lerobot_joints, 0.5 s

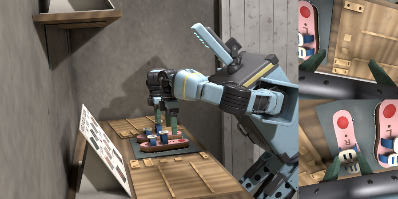R joints 127 27 -80 98 95 -101 71, 511 -98 118, 0 0 -100, -1 100 0, 42. L joints 139 44 -88 102 103 -100 59, 510 212 160, 0 0 -100, 1 100 0, 110. Torso joints 305. Base. Camera 793 1574 559, -14 -97 -19, -99 16 -6
{"right_j1.pos": 127.4, "right_j2.pos": 26.7, "right_j3.pos": -80.1, "right_j4.pos": 97.8, "right_j5.pos": 95.3, "right_j6.pos": -100.9, "right_j7.pos": 71.3, "right_grip.pos": 38, "left_j1.pos": 138.6, "left_j2.pos": 43.5, "left_j3.pos": -87.6, "left_j4.pos": 102.0, "left_j5.pos": 103.4, "left_j6.pos": -99.8, "left_j7.pos": 59.5, "left_grip.pos": 100, "t1.pos": 304.8, "forward.pos": 0.0, "left.pos": 0.0, "turn_left.pos": 0.0}

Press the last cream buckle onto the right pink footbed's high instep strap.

{"right_j1.pos": 126.4, "right_j2.pos": 26.9, "right_j3.pos": -80.6, "right_j4.pos": 98.4, "right_j5.pos": 94.2, "right_j6.pos": -100.1, "right_j7.pos": 71.5, "right_grip.pos": 31, "left_j1.pos": 138.6, "left_j2.pos": 43.5, "left_j3.pos": -87.6, "left_j4.pos": 102.0, "left_j5.pos": 103.4, "left_j6.pos": -99.8, "left_j7.pos": 59.5, "left_grip.pos": 100, "t1.pos": 304.8, "forward.pos": -0.1, "left.pos": 0.0, "turn_left.pos": 0.0}
